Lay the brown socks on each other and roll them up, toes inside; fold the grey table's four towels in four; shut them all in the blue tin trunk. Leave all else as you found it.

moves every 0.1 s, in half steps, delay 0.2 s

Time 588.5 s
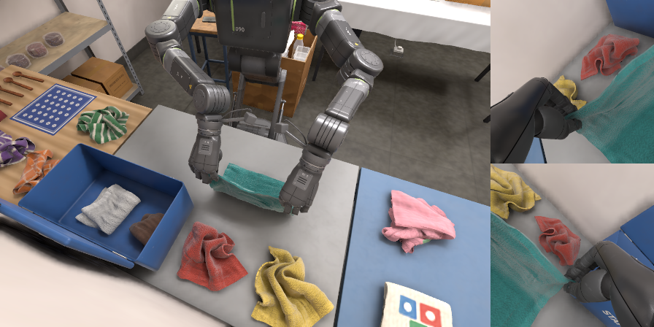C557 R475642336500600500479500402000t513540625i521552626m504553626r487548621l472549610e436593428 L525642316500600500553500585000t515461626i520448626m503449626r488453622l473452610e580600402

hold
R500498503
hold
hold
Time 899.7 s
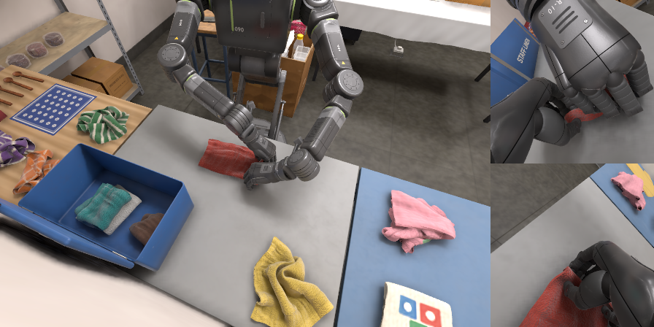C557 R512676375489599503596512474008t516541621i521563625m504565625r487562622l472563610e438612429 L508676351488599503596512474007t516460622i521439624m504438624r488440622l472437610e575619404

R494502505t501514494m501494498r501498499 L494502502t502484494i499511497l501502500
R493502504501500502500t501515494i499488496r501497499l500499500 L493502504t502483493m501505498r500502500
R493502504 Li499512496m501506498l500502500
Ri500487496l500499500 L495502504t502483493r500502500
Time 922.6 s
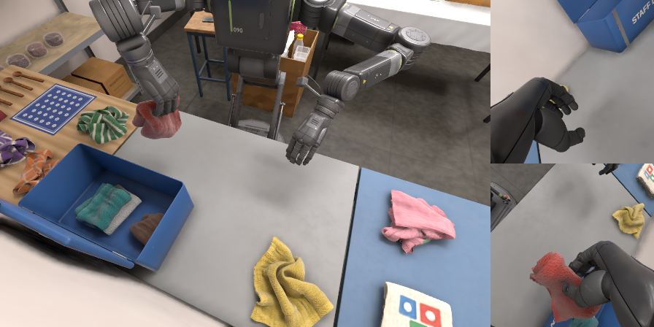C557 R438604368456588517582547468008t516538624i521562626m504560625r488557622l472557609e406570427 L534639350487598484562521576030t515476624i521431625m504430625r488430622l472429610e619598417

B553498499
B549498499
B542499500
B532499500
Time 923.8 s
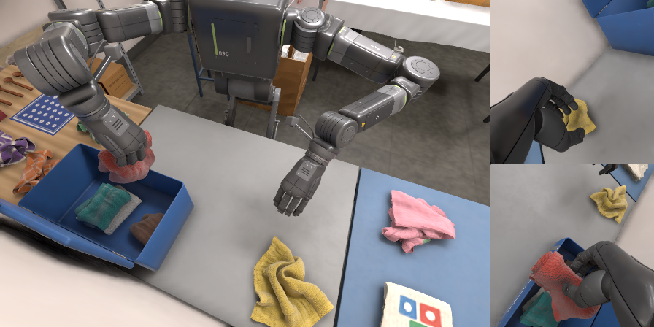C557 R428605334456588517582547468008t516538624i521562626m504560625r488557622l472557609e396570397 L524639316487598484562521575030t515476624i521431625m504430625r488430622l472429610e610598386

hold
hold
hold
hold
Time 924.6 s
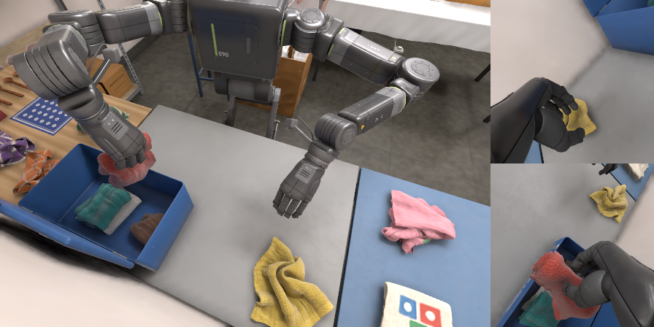C557 R428605333456588517582547468008t516538624i521562626m504560625r488557622l472557609e396570397 L524640316487598484562521576030t515476624i521431625m504430625r488430622l472429610e610598386

hold
hold
hold
hold
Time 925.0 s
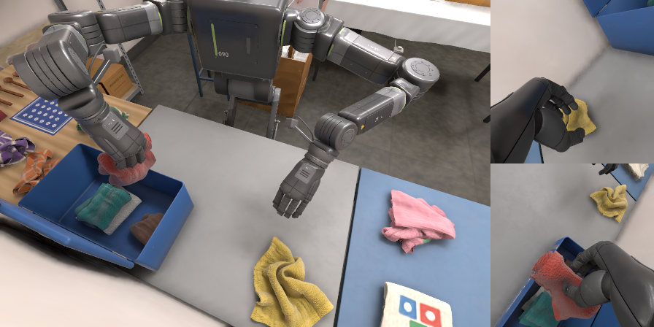C557 R428605333456588517582547468008t516538624i521562626m504560625r488557622l472557609e396570397 L524640316487598484562521576030t515476624i521431625m504430625r488430622l472429610e610598386

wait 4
R493498501
R483498499
R469498495
R457498490
R447498488
R442498484
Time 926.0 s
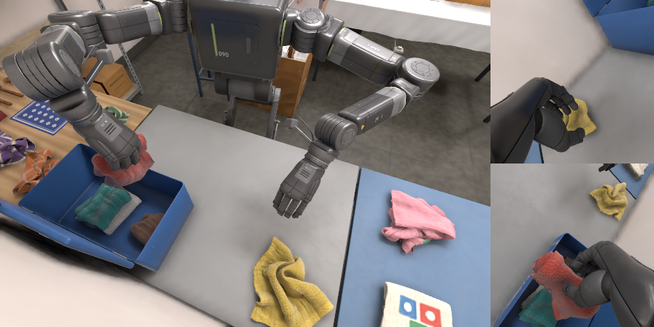C557 R424605332456588517582547468008t516538624i521562626m504560625r488557622l472557609e396570397 L524640316487598484562521576030t515476624i521431625m504430625r488430622l472429610e610598386

R440498486
R440498486
R440500486
R441500487
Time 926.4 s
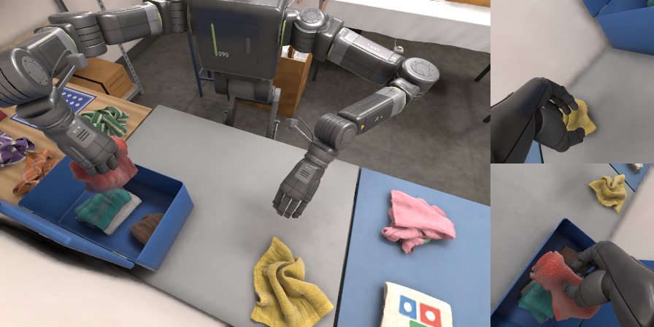C557 R412605328456588517582547468008t516538624i521562626m504560625r488557622l472557609e396571397 L524640316487598484562521575030t515476624i521431625m504430625r488430622l472429610e610598386

R441504493
R443506499498500501500
R443512507
R445514513500500503500
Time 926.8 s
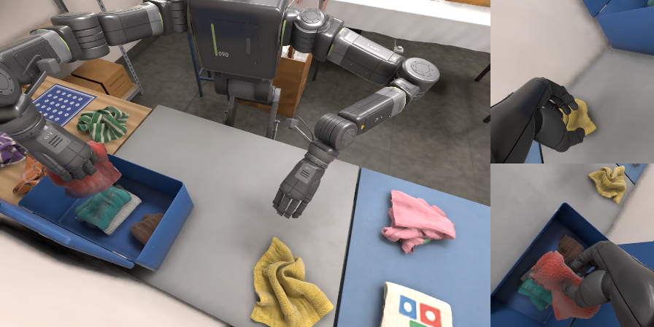C557 R401606326456588517582547468008t516538624i521562626m504560625r488557622l472557609e398571395 L524640316487598484562521576030t515476624i521431625m504430625r488430622l472429610e610598386

R448516516
R448516516e481504509
R448518516501500502500e484504512
R448518516500500503500
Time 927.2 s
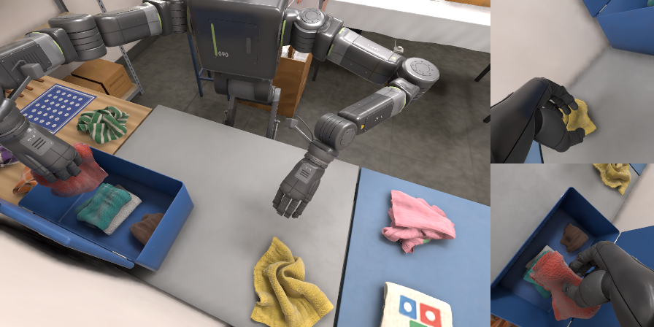C557 R390609327455588517582548468008t516538624i521562626m504560625r488557622l472557609e395573397 L524639316487598484562521575030t515476624i521431625m504430625r488430622l472429610e610598386

R451518516
R455518515500500503500
R462524514
R469530510501500502500
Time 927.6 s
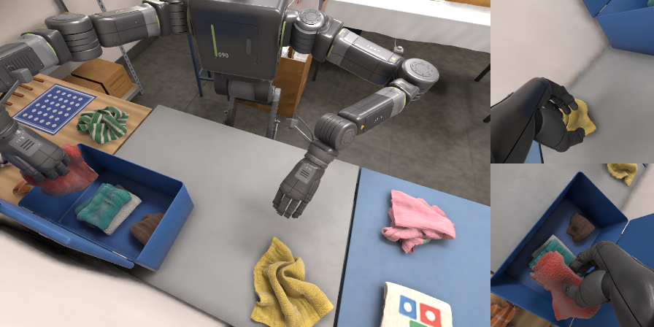C557 R378614330454587518581550469008t516538624i521562626m504560625r488557622l472557609e389575400 L524639316487598484562521575030t515476624i521431625m504430625r488430622l472429610e610598386

R478536508501500502500
R487538506501500504500
R490538506
R490538506500500503500
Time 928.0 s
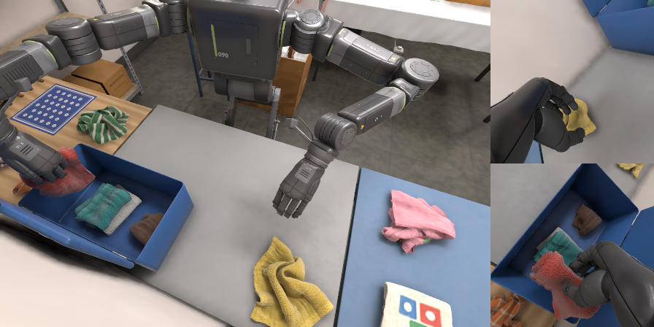C557 R373620331453586518580551469008t516538624i521562626m504560625r488557622l472557609e388577401 L524639316487598484562521576030t515476624i521431625m504430625r488430622l472429610e610598386

R488538508500500503500r500498500
R491536508
R494522505501500502500t502524490
hold
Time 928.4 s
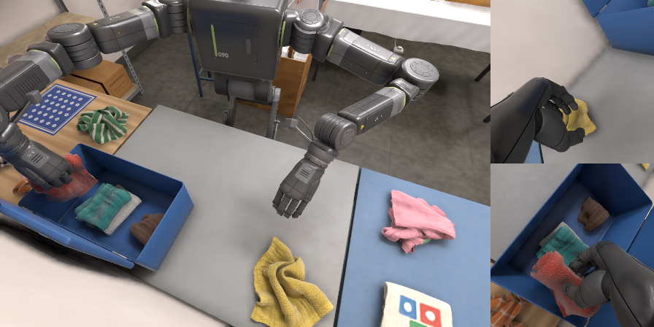C557 R371629332450585519579553469009t516538624i521562626m504560625r487556622l472557609e384583403 L524639316487598484562521575030t515476624i521431625m504430625r488430622l472429610e610598386

hold
R500498503
R500498503r500498499
R500502503
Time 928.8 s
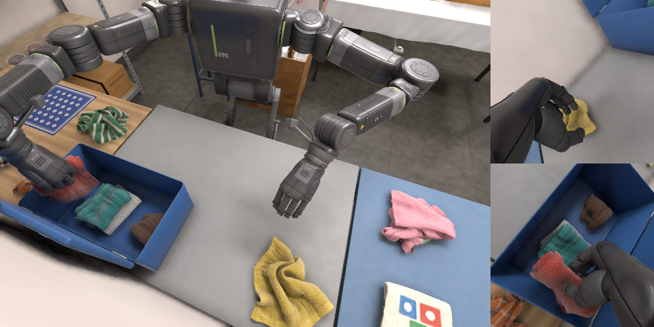C557 R371630333450585519579553470008t516538624i521562626m504560625r487556623l472557609e385583402 L524639316487598484562521576030t515476624i521431625m504430625r488430622l472429610e610598386

R498516504500500503500
R497528503501500504500
R501532502502500506500e505508496
R509528498502500506500
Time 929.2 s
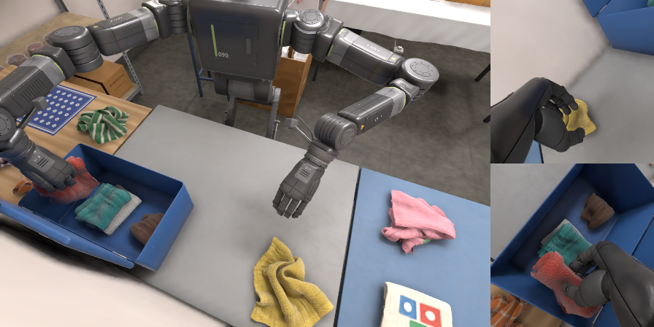C557 R370634333449584520578555470009t516538624i521562626m504560625r487556622l472557609e384585403 L524639316487598484562521576030t515476624i521431625m504430625r488430622l472429610e610598386

R516524497502500509500
R519524494503500510500
R520522493503500510500
R523522493504500507500
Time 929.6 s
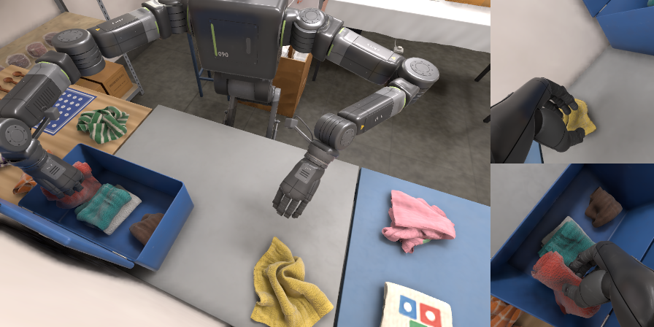C557 R372639332445581521575559471009t516537624i521562626m504560625r487556622l472557609e385586402 L524640316487598484562521576030t515476624i521431625m504430625r488430622l472429610e610598386

R522520495504500507500
R520520493502500506500
R520520493501500504500i499485495
R520518493501500504500
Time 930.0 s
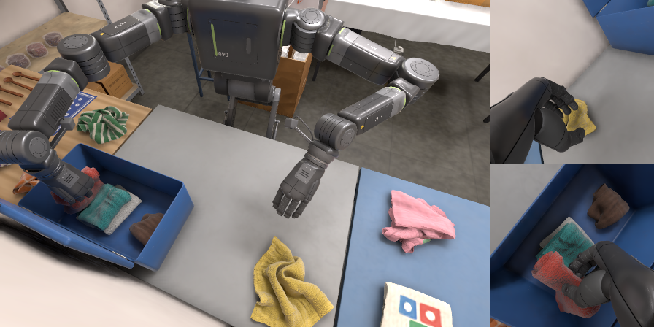C557 R377644330440577523572564473009t516537624i521561625m504560625r487556622l472557609e389588398 L524640316487598484562521576030t515476624i521431625m504430625r488430622l472429610e610598386

R522518495
R522518495500500503500
R522518495
R520518493
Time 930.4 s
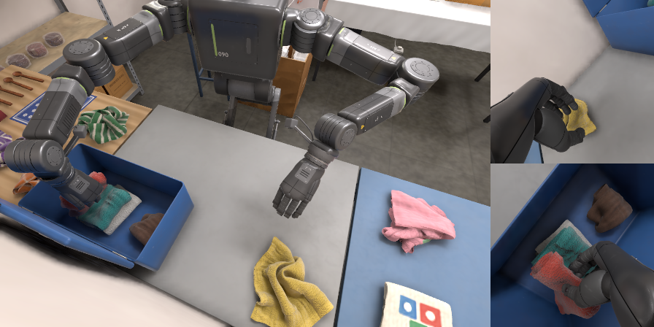C557 R381648328439575524570566473009t516537624i521561626m504560625r487556622l472557609e392590397 L524639316487598484562521575030t515476624i521431625m504430625r488430622l472429610e610598386

R519518494499500498500
R517518496498500494500
R516518497496500493500
R515518495496500493500
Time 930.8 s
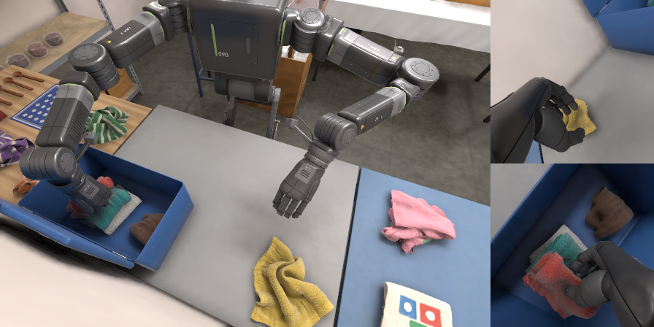C557 R385652327439576524570565473009t516537624i521561626m504560625r487556622l472557609e394592395 L524640316487598484562521576030t515476624i521431625m504430625r488430622l472429610e610598386

R515518495496500493500
R515518495497500490500
R513518497497500490500t502525489
R511518498495500491500
